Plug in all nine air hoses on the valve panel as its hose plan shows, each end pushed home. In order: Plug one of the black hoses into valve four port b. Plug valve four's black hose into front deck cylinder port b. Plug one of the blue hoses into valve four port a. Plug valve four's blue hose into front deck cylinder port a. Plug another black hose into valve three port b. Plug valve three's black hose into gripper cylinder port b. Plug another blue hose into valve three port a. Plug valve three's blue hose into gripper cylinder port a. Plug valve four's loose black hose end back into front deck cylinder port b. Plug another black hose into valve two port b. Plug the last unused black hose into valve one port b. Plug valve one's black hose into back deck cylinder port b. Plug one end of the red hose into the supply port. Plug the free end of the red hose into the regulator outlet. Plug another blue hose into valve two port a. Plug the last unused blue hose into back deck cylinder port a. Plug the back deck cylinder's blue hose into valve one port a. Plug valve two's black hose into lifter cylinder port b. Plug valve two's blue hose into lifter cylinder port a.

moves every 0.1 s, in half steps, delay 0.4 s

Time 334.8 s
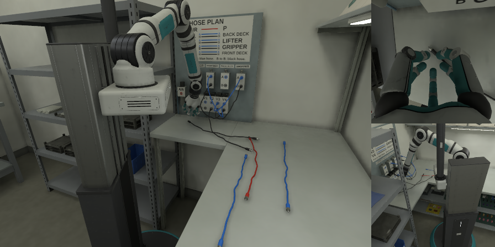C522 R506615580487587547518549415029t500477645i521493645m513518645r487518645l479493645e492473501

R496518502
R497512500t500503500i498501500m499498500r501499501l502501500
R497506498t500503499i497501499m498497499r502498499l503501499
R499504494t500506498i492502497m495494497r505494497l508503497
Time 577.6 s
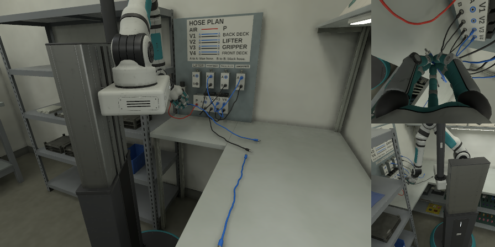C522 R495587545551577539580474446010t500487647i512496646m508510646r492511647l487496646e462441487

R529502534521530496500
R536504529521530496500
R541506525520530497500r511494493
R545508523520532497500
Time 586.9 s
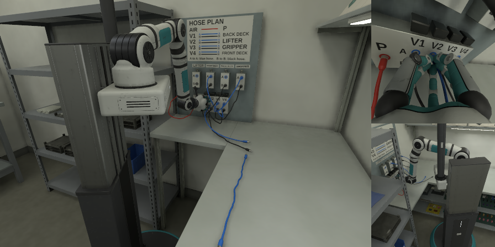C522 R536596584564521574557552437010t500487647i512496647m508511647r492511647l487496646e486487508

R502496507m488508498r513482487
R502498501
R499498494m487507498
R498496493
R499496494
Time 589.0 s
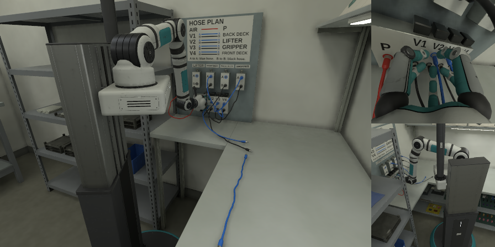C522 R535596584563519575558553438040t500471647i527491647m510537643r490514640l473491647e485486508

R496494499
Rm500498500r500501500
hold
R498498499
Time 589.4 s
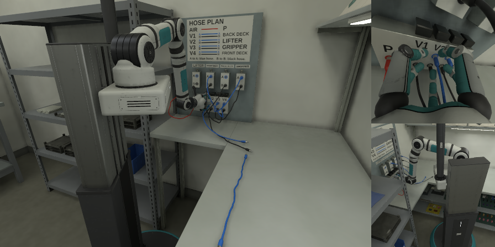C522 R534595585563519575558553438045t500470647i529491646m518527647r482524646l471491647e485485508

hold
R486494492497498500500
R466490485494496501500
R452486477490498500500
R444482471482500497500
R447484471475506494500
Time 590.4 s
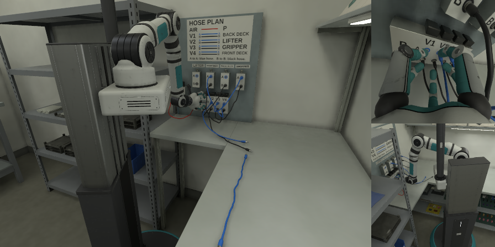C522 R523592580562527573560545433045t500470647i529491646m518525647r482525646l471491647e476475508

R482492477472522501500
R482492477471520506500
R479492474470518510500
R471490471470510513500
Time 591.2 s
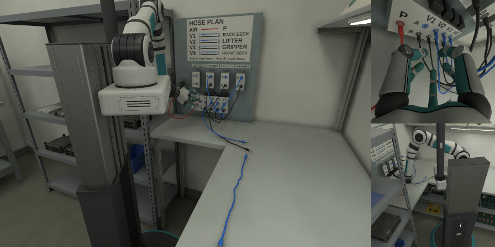C522 R514590569578549539540509409045t500470647i529491646m518525647r482525646l471491647e462465505

R502494400480492523500
R513496395484500525500
R519498397487506525500
R526500397488510526500
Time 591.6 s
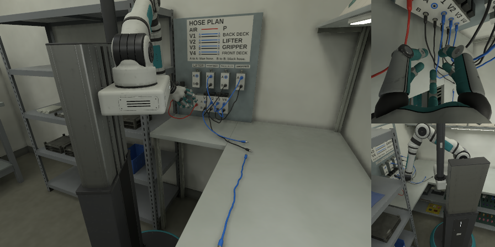C522 R506588556569566531547492412045t500470647i529491646m518525647r482525646l471491647e461451496

R532500397490514527500
R538502399495518526500
R544504403498520526500
R549506407499524524500
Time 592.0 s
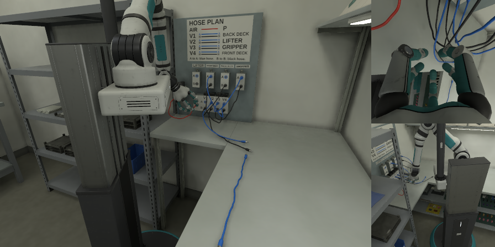C522 R509588533555581522548491413045t500470647i529491646m518525647r482525646l471491647e469440484

R553508412502526524500
R554510418505528524500
R556508422507528520500
R557510423508528519500
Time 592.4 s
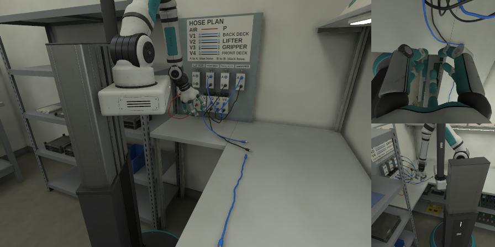C522 R518589511540591512537497407045t500470647i529491646m518525647r482525646l471491647e481435473

R557510423510528517500
R557510423514530515500
R557512423515530514500t500501500m500499500l502501500
R558512421515528514500i499500500r500499500
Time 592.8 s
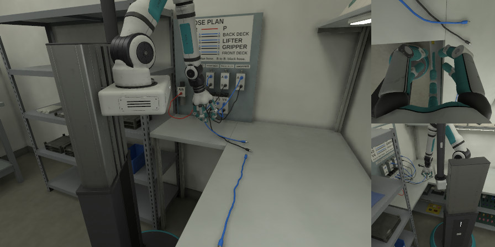C522 R528591496527596510519504402045t500470647i529491646m518525647r482525646l471491647e490434465

R561510421517528510500t500504498i495501498m497495498r503496498l506502497
R561510418520528510500t500502500i498500500m499498500r501499500l502501500
R561510418521526508500m499498499r501499499l503501499
R555510426519522504500t500503499i496501498m497496498r503496498l505502498
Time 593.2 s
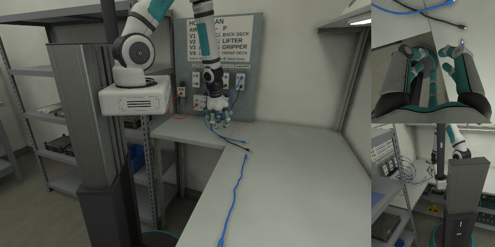C522 R544594477516598516493517402044t500470647i529491646m518525647r482525646l472491647e506437450

R544506441514516501500t500501500i499500500m500500501r500500501l499500500
R529504457510512500500t500502500i498501500m499499500r500499501l501500500
R519502472507508500500t500498501i503499502m501502502r498503502l496499502
R512500481506504499500t500499501i501500501r500500501
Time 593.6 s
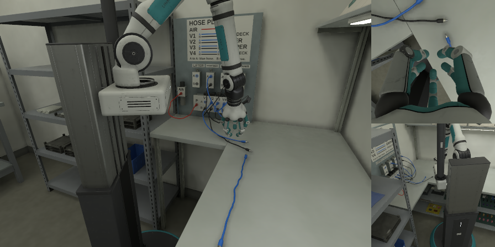C522 R558597460513595528471530409039t500472646i527491646m516522646r484523646l475492646e516442435

R504500491
hold
hold
hold
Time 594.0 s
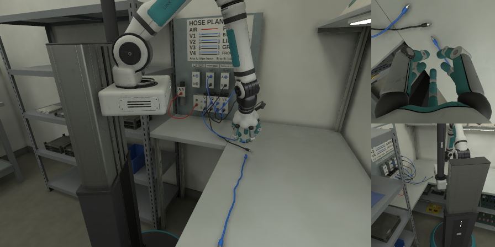C522 R565598452514593534464537414038t500473646i526491646m516521647r484522646l476492646e520444429

hold
R500514503503500500500t500503500i498501500m498498500r501498500l502500500
R503532510507500500500t500504498i496501498m497496498r503496498l504501498
R508548516513500500500t500507497i492503497m494492496r506492496l509503496
R509560522515500496500t500501500i501500500m499499500r500499500l501500500
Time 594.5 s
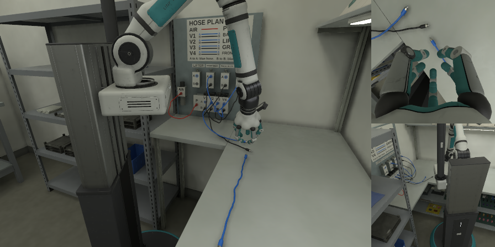C522 R565598452515593535464537415038t500473647i526491647m516522647r484522647l474492647e520444429

R509568524515500494500t500498501i501500501m501501501
R509570524513502490500
R507562520510502490500r499502501
R505548514506500492500
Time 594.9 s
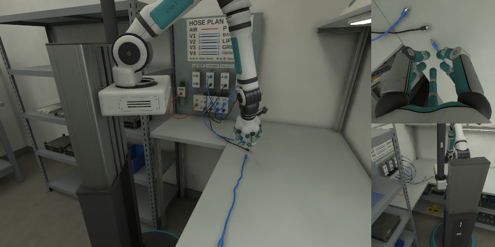C522 R567606455515590541464543417027t500478645i521493645m512517645r488517645l479493644e528454429

R502532507
R500522503
R499514502
R497510500t500501500m499499500r501499500l501500500
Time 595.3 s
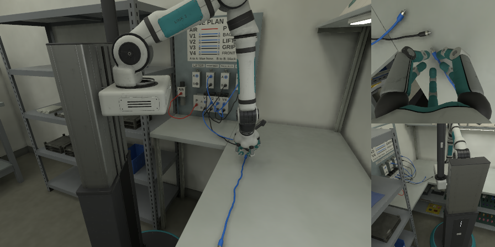C522 R569621461520585548466552422032t500475646i524493646m514519646r485519647l477492646e537469430

R497506498
R498504496t500504499i495501498m497495498r504495498l506502498
R496504495t500506497i491503496m495493496r505494496l509503496
R496504495t500504498i494502497m496496497r504496497l506502497
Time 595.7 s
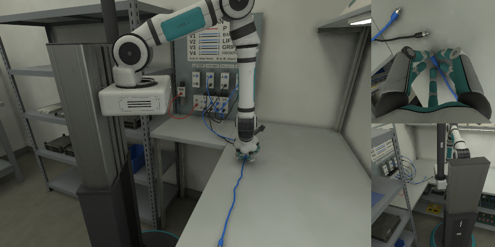C522 R569626462521585549467553422033t500475646i524493646m514519646r486520647l477492646e538473430

R496502495t500504498i495502498m497496498r503496498l505502498
R496500495i497501499
R496500495t500498502i504499503m502503503r498503503l496499503
Rt500499503i502499504m500502503r500502503l498499503
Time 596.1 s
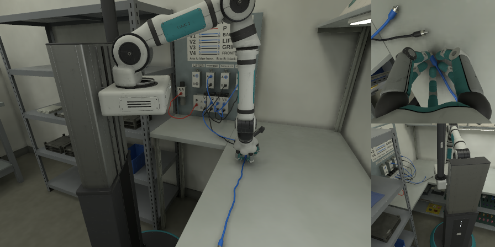C522 R569627461521585549467553422021t500480645i518494644m511514644r490514644l483494644e539474430

Rt500500503m499501503r500501503l499500503
Rt500503501i498500501m499500502r501500502l502501501
Rt500505500i496501500m498499501r502499501l504501500
Rt500506500i495502500m498499501r503499501l504501500
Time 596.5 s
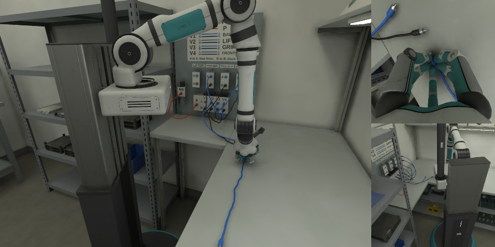C522 R569628460521585549467553422018t500481645i517495644m510512644r490512644l484495644e539474429

hold
Rt500502499i497501499m497499499r503499499l503501499
Rt500506497i492503496m494494496r506494496l508503496
Rt500501500i498501500m498501500r502500500l501501500
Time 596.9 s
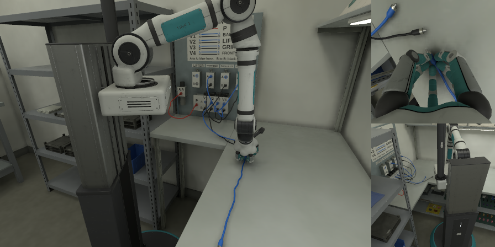C522 R569627460521585548467553422015t500483647i517494646m510511646r490511646l484495646e539474429

R498498499m498501501r502501501l500500501
R497494498t500501499i498501499m497499499r503499499l502501499
R497490498t500499500i499500500m498501500r502501500l500501500
R498486496m497501500l500501500
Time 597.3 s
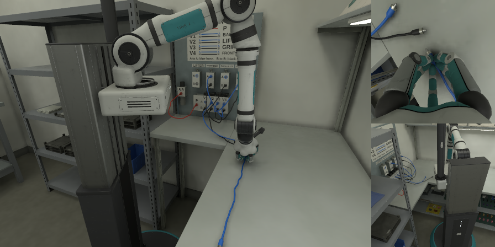C522 R569628460521585548467553422008t500488646i512496646m509509646r492509646l489496646e539474429

R496474492l499500500
R494462491m496500499r503500499
R491450488r504499499
R492444487
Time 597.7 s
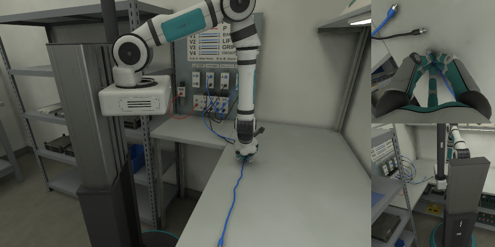C522 R569626460521585548467553422011t500487646i512496647m510511647r491511647l488496646e538472429

R494450488m496499498l501500500
R496460489r505498498
R496476492m495499498
R498490496t500501500
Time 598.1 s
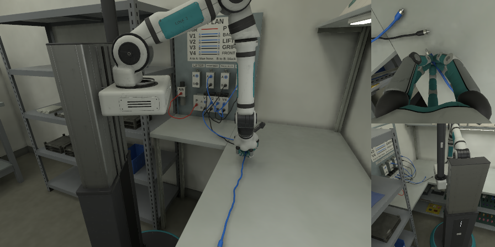C522 R568617458521585548467553422012t500487647i512496647m509511648r491511647l487496646e534463427

R498496499
Rm494498498r505498498
hold
Rr505498497
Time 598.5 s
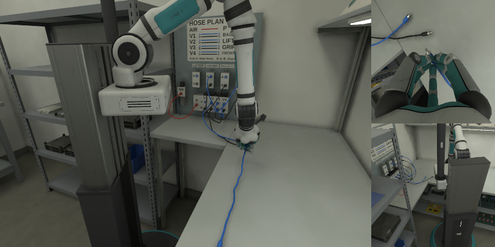C522 R567610456521585548467553422012t500487647i512496647m509511647r491511647l488496647e531458426

Rm494498497
Rm493498497r506498497
hold
hold
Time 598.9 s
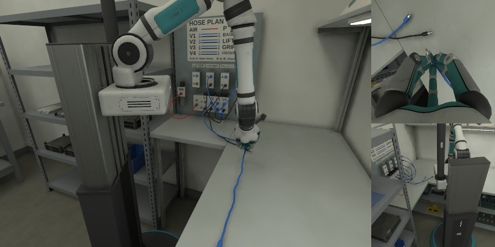C522 R567610456521585549467553422011t500487647i512496647m509511647r491511647l488496647e531458426

hold
R504484508503500500500r507498497
R513466522506502499500m493499497
R521448536507502498500
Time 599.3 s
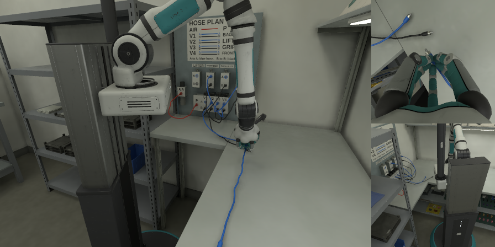C522 R567610456521585549467553422010t500487647i512496647m508510647r491511647l488496647e531458426

R525436543508502499500
R530428550511502498500
R533424552511502498500r508498497
R534420555511502498500
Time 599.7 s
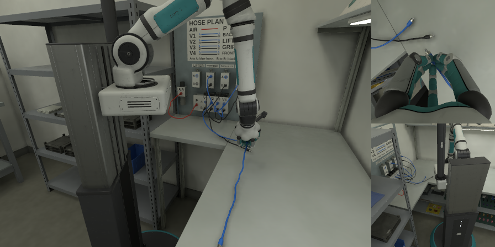C522 R569605460522584551466555424010t500487647i512496647m508510647r491511647l488496647e528454428

R534420555514502498500r508497497
R532422554513502500500m492498497
R532420554513500500500
R535420553511500498500
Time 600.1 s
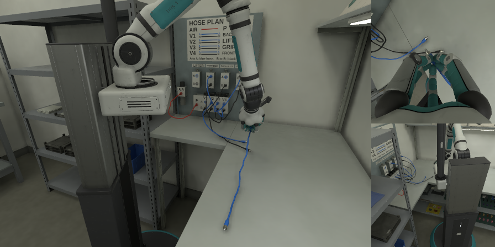C522 R577589472523579556466561428010t500487647i512496647m508511647r492511647l488496647e520445433

R535420553511500498500
R534420555513500500500m491498496
R534420555512502501500r508497496
R534420555512502501500
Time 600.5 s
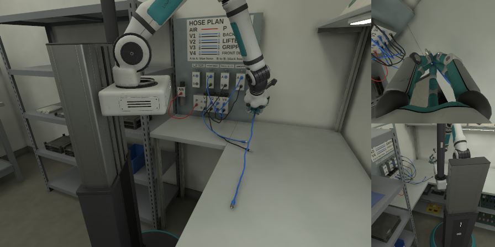C522 R584572485524574563465567435010t500487647i512496647m509510647r492511647l488496647e513439437

R534420555512500501500
R531422555510500503500m490499496
R526422559509500504500
R513428570508500509500
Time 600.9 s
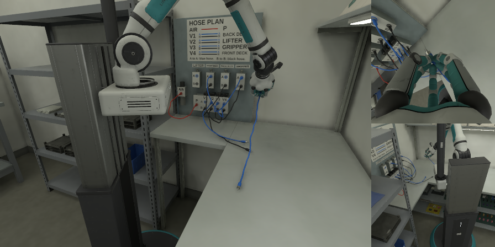C522 R591556497524569568465572440010t500487647i512496647m509510647r492511647l488496647e510436439

R497438578508498516500
R475458581504498521500
R455478581501498526500m489499495r509497496
R438498576499496529500
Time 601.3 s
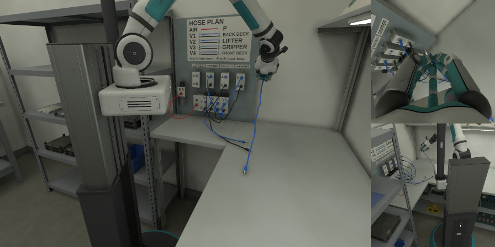C522 R599537512522564573462575446010t500487647i512496647m509510647r492510647l488496647e506435443

R427514568497494528500
R423524560493494527500
R423530557491494526500m488499496
R425532557490494523500
